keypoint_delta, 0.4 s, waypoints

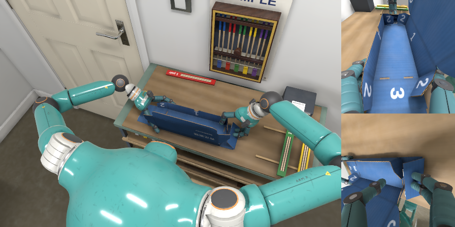R 148 937 541, -48 87 13, 79 49 -37, 54, tips 0 -35 145, 12 37 147, -12 35 147. L -114 965 628, 74 57 -36, -44 0 -90, 126, tips 0 78 145, 12 -66 146, -12 -66 147. Base. Camera 1855, -8 83 55, 100 9 0

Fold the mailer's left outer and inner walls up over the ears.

R510501493474470514484500507t500493501i500507500m500506501 L500500500503500504499500496t500498501i500501501m500501500 B500500500
